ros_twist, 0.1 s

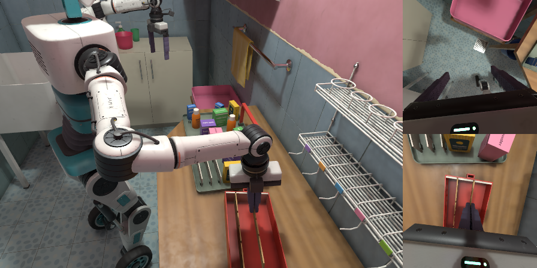R 248 -665 80, 10 -9 -99, 74 -66 14, 2. L 521 257 226, 0 0 -100, 0 -100 0, 128. Base. Camera -160 -888 687, 52 60 -61, 76 -65 2

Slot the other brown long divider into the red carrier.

right_twist: {linear: {x: 0.021, y: -0.013, z: -0.007}, angular: {x: 0.35, y: 0.37, z: 0.00}}
right_gripper: {position: 0.000}
left_twist: {linear: {x: 0.000, y: 0.000, z: 0.000}, angular: {x: 0.00, y: 0.00, z: 0.00}}
left_gripper: {position: 0.128}
cmd_vel: {linear: {x: 0.000, y: 0.000}, angular: {z: 0.00}}
